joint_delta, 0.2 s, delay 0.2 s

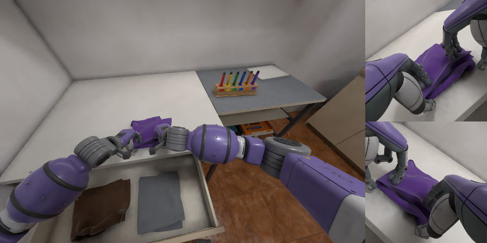R joints 75 18 -84 101 16 -62 67, 473 103 829, 7 16 -98, 90 41 13, 48, tips 15 15 125, 21 78 125, 4 78 126, -13 79 121. L joints 22 46 -20 123 20 -60 40, 448 212 832, 12 -11 -99, -99 4 -12, 30, tips 15 -24 124, 24 -69 125, 6 -69 125, -10 -40 66. Torso joints 447. Base. Head 0 49. Camera 158 0 1329, 66 0 -75, 0 -100 0

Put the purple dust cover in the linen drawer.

R490498498488489512501501t500500500i500500500m500500500r500500500 L493492495482488520496501t500499501i500501500m500500500r500500501
